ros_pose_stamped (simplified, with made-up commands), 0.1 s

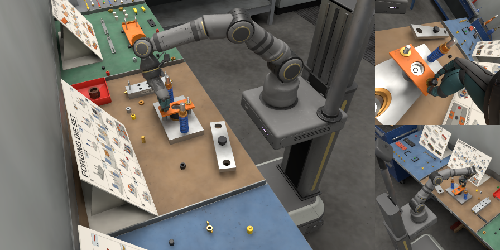R 524 -29 92, 3 -18 -98, -15 97 -18, 16, tips 13 20 104, 13 59 106, 5 36 62. Base. Camera 692 847 825, -20 -70 -69, -94 33 -5
pose: {position: {x: 0.5242, y: -0.0289, z: 0.0920}, orientation: {x: -0.075, y: 0.993, z: -0.090, w: 0.008}}
gripper: {position: 0.0157}
thumb: {thumb_x: 0.0127, thumb_y: 0.0195, thumb_z: 0.1044}
index: {index_x: 0.0127, index_y: 0.0594, index_z: 0.1056}
middle: {middle_x: 0.0053, middle_y: 0.0363, middle_z: 0.0621}
base: {forward: 0.0000, left: 0.0000, turn_left: 0.000}

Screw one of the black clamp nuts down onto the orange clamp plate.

pose: {position: {x: 0.5240, y: -0.0297, z: 0.0915}, orientation: {x: -0.293, y: 0.952, z: -0.083, w: 0.024}}
gripper: {position: 0.0091}
thumb: {thumb_x: 0.0127, thumb_y: 0.0246, thumb_z: 0.1044}
index: {index_x: 0.0127, index_y: 0.0534, index_z: 0.1056}
middle: {middle_x: 0.0052, middle_y: 0.0362, middle_z: 0.0619}
base: {forward: 0.0000, left: 0.0001, turn_left: 0.000}
